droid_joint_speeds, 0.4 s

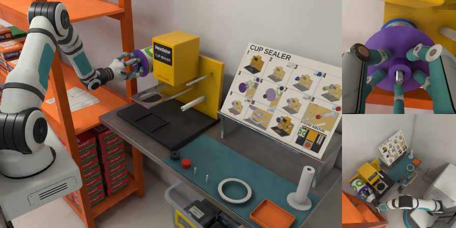R joints -49 49 100 45 -67 -158, 664 441 1051, 99 14 0, -10 69 -72, 50, tips 0 -33 146, 32 -10 146, 19 27 146, -20 27 146, -31 -10 146. Torso joints 704. Base. Camera 6 -747 1619, 50 68 -53, 81 -59 0

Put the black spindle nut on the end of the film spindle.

[-0.07, -0.30, 0.48, -0.05, 0.05, 0.10, 0.64, 0.000, -0.011, 0.001, 0.009, -0.002, 0.001, 0.002, 0.007, -0.001, -0.003, 0.006, 0.000, -0.010, -0.002, 0.001, 0.000, 0.000, 0.000, 0.000]
